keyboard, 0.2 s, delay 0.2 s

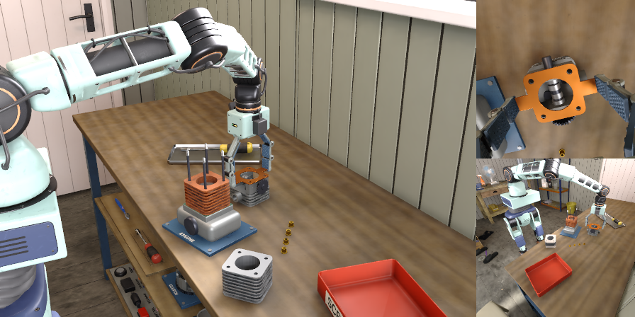R 14 612 1258, 0 100 0, 73 0 69, 118. Base. Camera 680, -1 41 91, 100 3 0

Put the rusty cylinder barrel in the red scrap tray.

> r5 z10
